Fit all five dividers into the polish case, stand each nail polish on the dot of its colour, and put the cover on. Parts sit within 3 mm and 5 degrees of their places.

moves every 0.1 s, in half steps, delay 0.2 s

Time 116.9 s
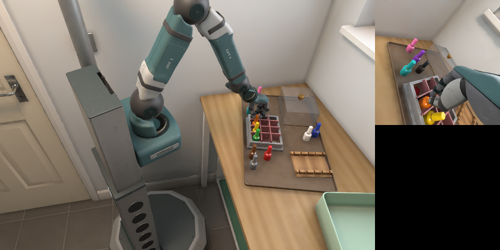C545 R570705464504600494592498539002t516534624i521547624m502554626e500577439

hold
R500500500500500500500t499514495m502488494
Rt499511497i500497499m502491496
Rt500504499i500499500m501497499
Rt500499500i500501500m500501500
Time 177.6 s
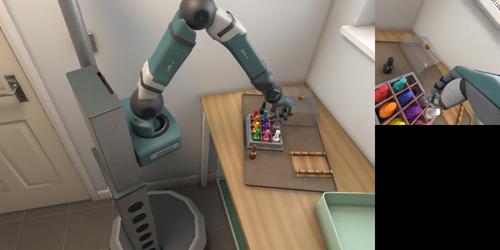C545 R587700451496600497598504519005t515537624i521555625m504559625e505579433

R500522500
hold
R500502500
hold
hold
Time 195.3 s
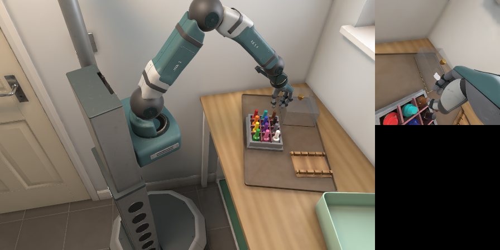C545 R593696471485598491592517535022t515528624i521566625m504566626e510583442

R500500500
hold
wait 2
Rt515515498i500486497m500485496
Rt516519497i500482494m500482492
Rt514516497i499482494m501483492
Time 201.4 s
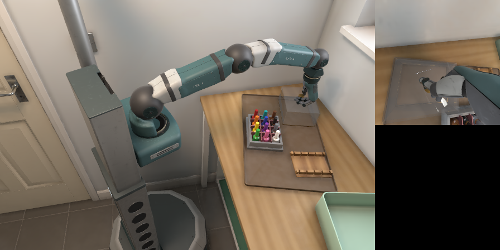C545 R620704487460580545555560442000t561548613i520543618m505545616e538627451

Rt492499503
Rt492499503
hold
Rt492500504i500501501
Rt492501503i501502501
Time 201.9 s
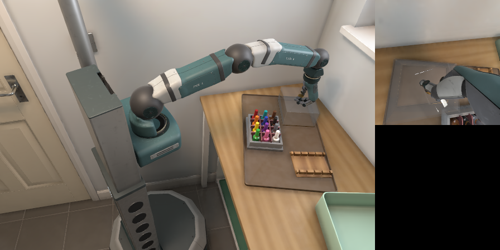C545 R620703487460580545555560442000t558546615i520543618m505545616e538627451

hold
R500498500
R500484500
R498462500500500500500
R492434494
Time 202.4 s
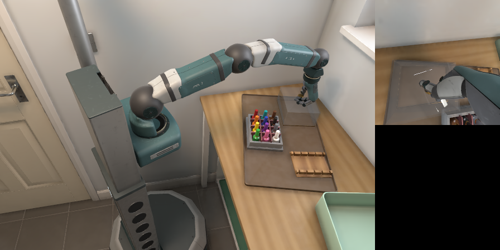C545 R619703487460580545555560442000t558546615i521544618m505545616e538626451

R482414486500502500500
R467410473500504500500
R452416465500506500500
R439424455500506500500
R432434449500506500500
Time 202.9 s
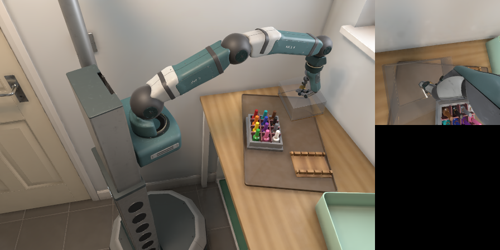C545 R614685483461580545554560440000t557544616i521548620m505545616e531608448

R424448445500506502500
R419458442500508502500
R417466438500510502500
R416474436500510500500
R414486437500510500500
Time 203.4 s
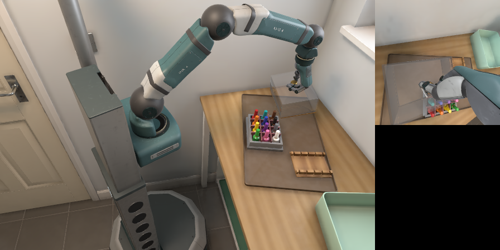C545 R596671470464580548549560437000t557544616i521548620m505545616e512584439

R417498438500510502500
R424516445499510502500
R435528454500510502500
R460530471
R482524486500502502500
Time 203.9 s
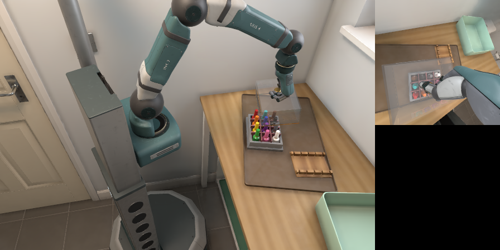C545 R574671455469580551543560432000t557544616i521548620m505545616e495573432

R497516495
R500508498500502500500
hold
R500500500
hold
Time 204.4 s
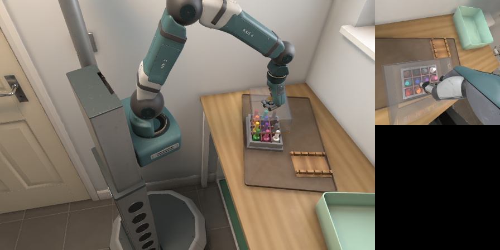C545 R570676452469580552540560431000t557544616i521548620m505545616e495573431

hold
hold
hold
R492510494500506498500
R485526489500514498500
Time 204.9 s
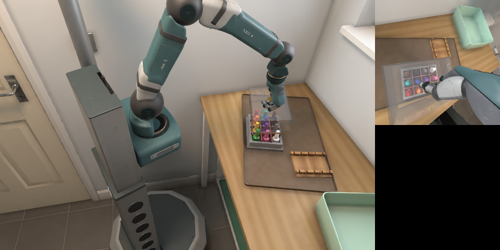C545 R571676452469580552540560431000t557544616i521548620m505545616e495573431

R487544491
R495554497500504500500
R502550500
R500538500
R500528498
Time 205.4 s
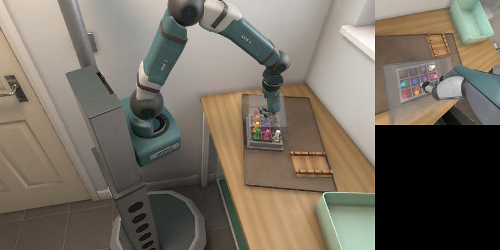C545 R569686451473580554536560429000t557543617i521548620m505545616e499575431

R500522500
R510512506
R517504512500498500500
R517502512
R515502511500498498500
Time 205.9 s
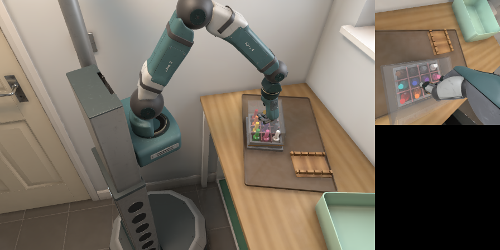C545 R570692451473580554536560429000t557544616i521548620m505545616e503577432

R512502507501498498500
R510504506
R505506505
R502504501
R502502500
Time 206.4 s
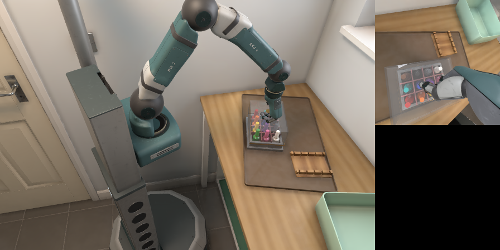C545 R573694454472580553537560429000t557543617i521547620m505545616e506579433

hold
hold
hold
R498508499
R497518497
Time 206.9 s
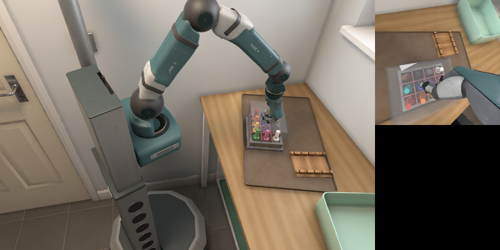C545 R574695454472580553537560429000t557543617i521547620m505545616e506579434

R498518499
R498512499
hold
hold
hold
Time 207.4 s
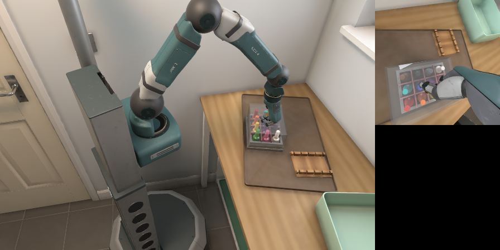C545 R573698454472580553537560429000t557543617i521547620m505545616e508581434

Rt507505495
Rt509506494
Rt508504495i500498499
R500502500500500500500t508503495i500501500
Rt508502495i500501500
Rt505501496
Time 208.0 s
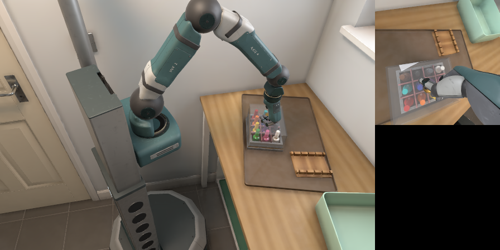C545 R573698453472580553538560429000t566548611i521545619m505545616e508580434

hold
hold
hold
R498480499
R495458497
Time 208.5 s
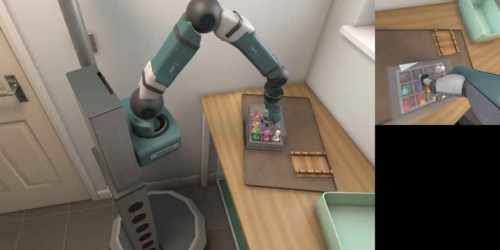C545 R573698453472580553537560429000t572550606i521546619m505545616e508580434

R489438497500500498500
R483428496500500494500
R465428492502500485500
R448432488503502479500
R439438486504502474500
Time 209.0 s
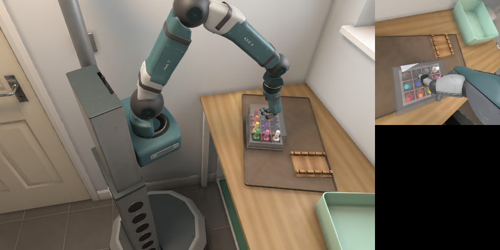C545 R569683452477581554541558430000t572550606i521546619m505545616e494573431

R441444486504500474500
R456458490503500481500
R472472495501500489500
R487488497501500496500
hold
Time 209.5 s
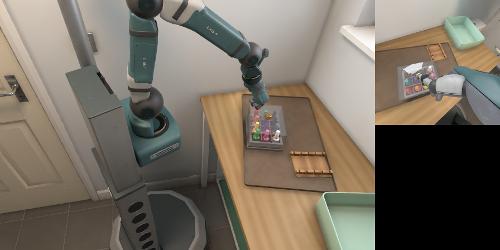C545 R557670450493582557551552431000t572550606i521546619m505545616e468566427

hold
hold
hold
hold
hold
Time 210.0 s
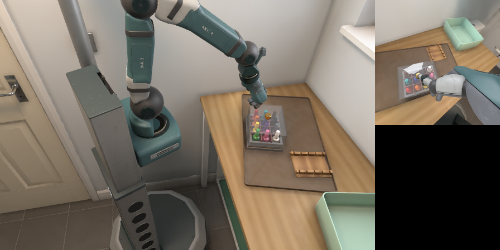C545 R556670449494582557551551431000t572550606i521546619m505545616e467566427

hold
hold
hold
hold
hold
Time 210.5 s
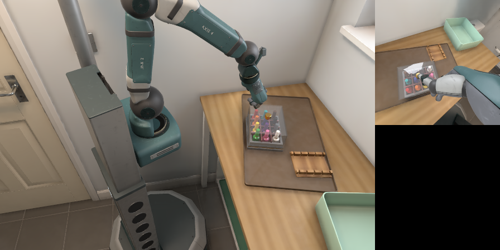C545 R556670449494582557551551431000t572550606i521546619m505545616e467566427

done
